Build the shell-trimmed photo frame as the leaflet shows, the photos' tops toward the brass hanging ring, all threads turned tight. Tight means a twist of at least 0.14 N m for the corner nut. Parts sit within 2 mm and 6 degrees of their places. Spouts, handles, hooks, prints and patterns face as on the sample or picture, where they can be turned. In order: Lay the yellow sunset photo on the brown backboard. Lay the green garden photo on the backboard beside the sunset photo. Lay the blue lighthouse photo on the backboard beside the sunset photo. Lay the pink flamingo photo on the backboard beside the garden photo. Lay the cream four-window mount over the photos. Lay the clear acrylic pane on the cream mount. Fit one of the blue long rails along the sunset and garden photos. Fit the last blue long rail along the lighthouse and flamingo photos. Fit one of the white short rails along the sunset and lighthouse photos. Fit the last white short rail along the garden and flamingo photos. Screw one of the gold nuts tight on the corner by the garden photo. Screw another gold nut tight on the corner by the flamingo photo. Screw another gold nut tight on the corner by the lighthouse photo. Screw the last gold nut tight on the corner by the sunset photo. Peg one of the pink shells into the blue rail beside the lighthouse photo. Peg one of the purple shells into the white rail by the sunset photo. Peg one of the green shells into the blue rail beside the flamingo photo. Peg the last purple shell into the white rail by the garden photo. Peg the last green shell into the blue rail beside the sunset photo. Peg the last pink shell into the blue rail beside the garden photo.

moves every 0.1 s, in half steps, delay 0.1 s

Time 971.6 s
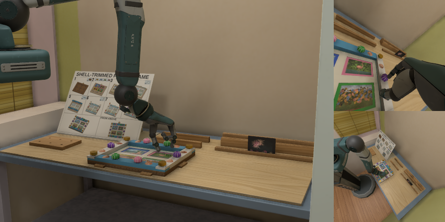C511 R498591574511599503591488540022t515521625i515573625m506543574e465454556

R535502515496500510500
R533506514496500510500
R527516511496500507500
R519526509497500506500
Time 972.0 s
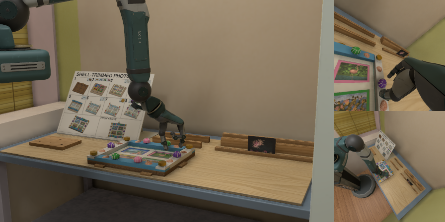C511 R505592577503600500591497540024t515520625i515574625m506543574e465454556

R509532505
R504528501
R500516500
hold
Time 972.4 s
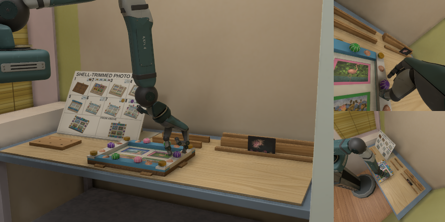C511 R507598578501600499591499540024t515520625i515574625m506543574e467459557

R499500499
hold
hold
Rt501505500i500497500
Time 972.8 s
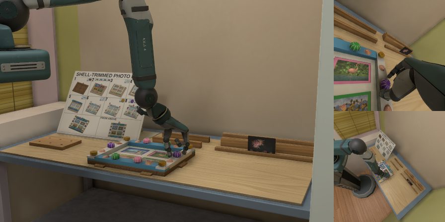C511 R507598578501600499591499540024t515520625i515574625m506543574e467459557

Rt501507500i500496500
Ri500496500
R501502501t500505500i500496500
Rt500500499i500496500
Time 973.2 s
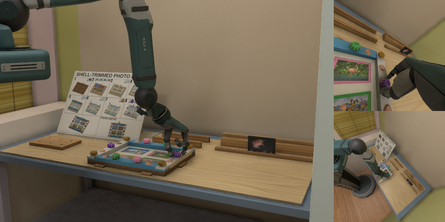C511 R507598578501600499591499540016t515526625i515570625m506543574e467459557

Ri500496500
Ri500496500
Rt500499500i500496500
Ri500496500
Rt500501500i500499500
Rt500505499i500496498m500500499
Rt501508499i501493498m500500497
Rt500506499i500495499
Rm500500497
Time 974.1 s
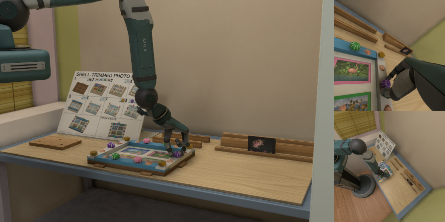C511 R507598578501600499591499540014t515525624i515564625m506544572e467459557

Rm500500497
Ri501494498m500500497
Rt500507499i501493498m500500497
Rm500500497
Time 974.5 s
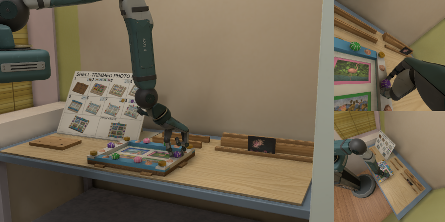C511 R507598578501600499591499540014t515525624i515564625m506544568e467459557

Rm500500497
Rt500508498m500500497
R499498499i501493498
R499496499i501492498m500501498
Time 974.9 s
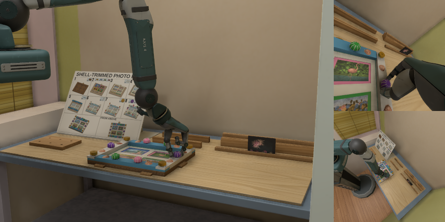C511 R507598578501600499591499540013t515525624i515564625m507544565e467459557

R500494500
R500492500t501509499i502490498m500501499
Rt501510498
Ri502489497m500500499
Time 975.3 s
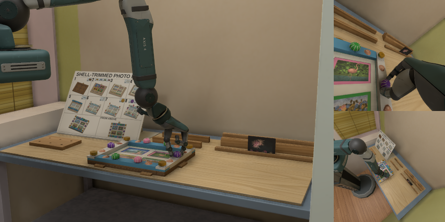C511 R507597578501600499591499540014t515525624i516564625m507545563e467459557

Rt501511498i501488497
hold
hold
R500498500
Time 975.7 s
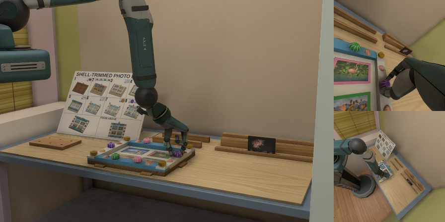C511 R507597578501600499591499540014t515525625i515564626m507545562e466458557

R500502500
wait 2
Rt501510497i502491497
Rt500504499i500496499
Rt500499500i500501500
Rt500497500i500503500
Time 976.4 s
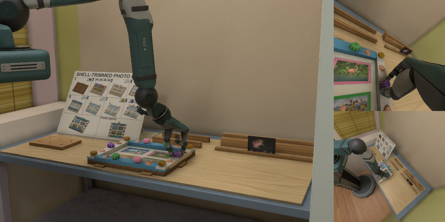C511 R507598578501600499591499540014t515525625i515564626m507545562e467459557

Rt500495500i500505500
Rt500492500i500511500m500499504
Rt500496500i500508500m500499506
Rt500499500m500500507
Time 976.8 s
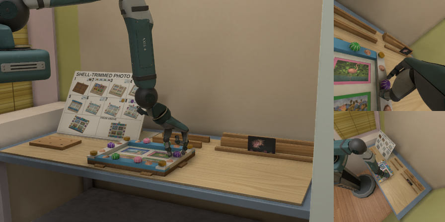C511 R507598578501600499591499540026t515518625i515574626m507544566e467459557

Rm500500506
Rt500501500m500500505
Rt500501500i500499500m500500504
hold
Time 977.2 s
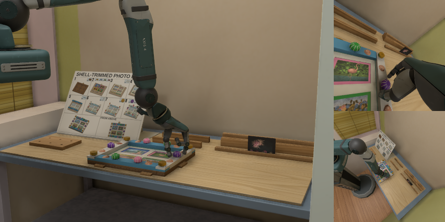C511 R507598578501600499591499540025t515519625i515575626m507544572e467459557

hold
R501500499t500506500i500494500
hold
Rt500505500i500494500
Rt500502500i500494500
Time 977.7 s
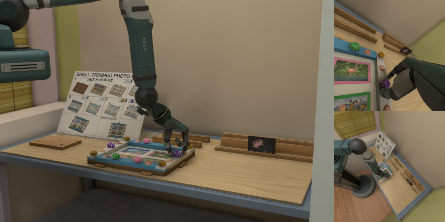C511 R507598578501600499592499540017t515524625i515568626m507544574e467459557

Rt500500499i500494500
Ri500494500
Rt500504499i500496499
Rt501511498i501492497m500500498
R499500499t501517497i502486495m500500497
R499498499t502517496i503484495m500500497
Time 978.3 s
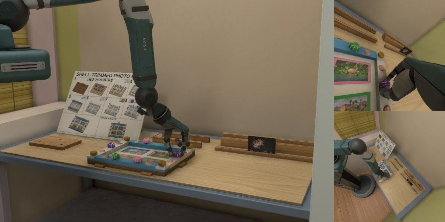C511 R507598578501600499592499540014t515525624i515563625m507544573e467459557

R500496500t501516496m500500497
R500494500m500500497
R500492500m500500497
Rm500500497
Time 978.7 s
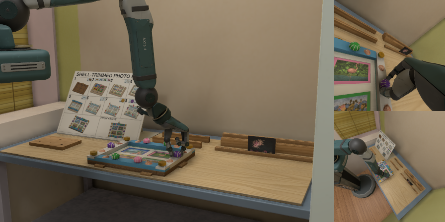C511 R507597578501600499592499540013t515526624i516563626m507544569e467458557

hold
Rm500500497
hold
Rm500500497
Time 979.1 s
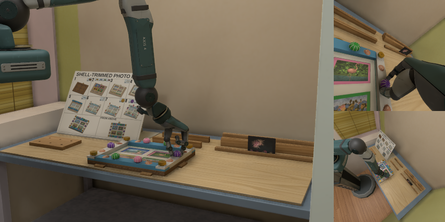C511 R507597578501600499592499540013t515526624i516563626m507544565e466458557

R500498500
R500502500
R500502500
hold
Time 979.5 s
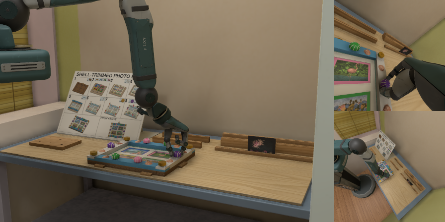C511 R507598578501600499592499540013t515526624i516563626m507544563e467458557

hold
Rt501512497i501488496m500501499
Rt500504499i500496499m500501500
Rt500499500i500501500m500499500
Rt500497500i500503500m500499501
Rt500495500i500505500
Rt500492500i500511500m500500505
Rt500496500i500508500m500500506
Rt501500500m499499507
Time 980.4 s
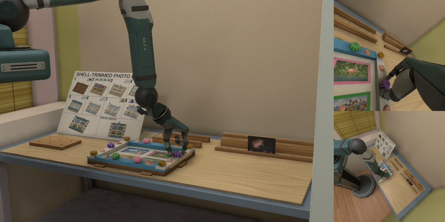C511 R507597578501600499592499540025t515518624i516573626m507544566e467458557

Rt500502500m499500506
Ri499500500
hold
Rm500500501
